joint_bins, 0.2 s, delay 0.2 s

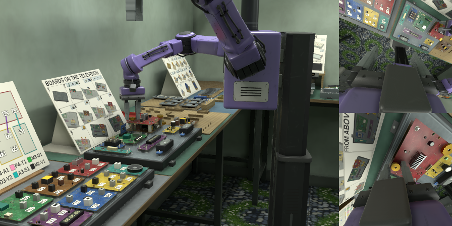R joints 95 43 73 102 -62 -91 151, 495 -157 894, 0 0 -100, -91 -42 0, 33. L joints 153 42 66 93 9 -138 102, 407 196 1287, 0 0 -100, 0 -100 0, 94. Torso joints 753. Base. Camera 133 1513 1275, 12 -97 -21, -99 -13 1

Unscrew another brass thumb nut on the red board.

128 128 128 128 128 128 127 1 128 128 128 128 128 128 128 255 128 128 128 128
